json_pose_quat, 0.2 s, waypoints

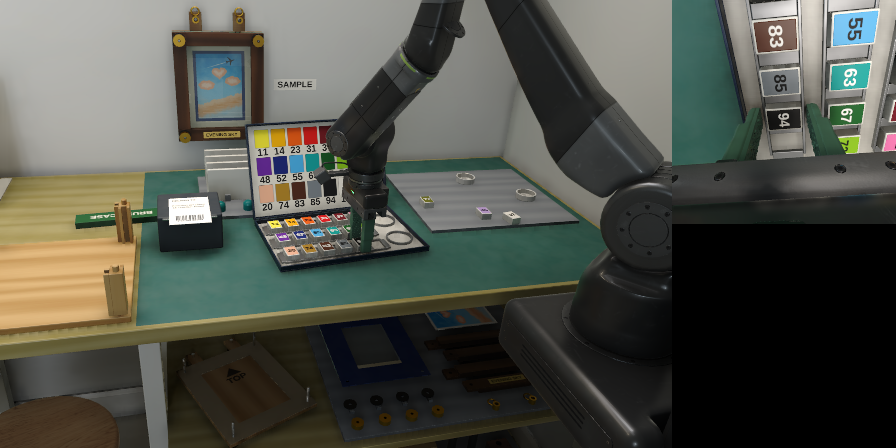R 488 260 825, 0 0 -100, 99 11 0, 43. Base. Camera -512 598 1382, 86 -25 -45, -25 -97 5
{"arm": {"position": [0.488, 0.260, 0.825], "rotation": [0.000, 0.666, 0.746, 0.000], "gripper": 0.043}, "base": [0.000, 0.000, 0.000]}

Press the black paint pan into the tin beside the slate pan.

{"arm": {"rotation": [-0.001, 0.668, 0.744, -0.001]}}
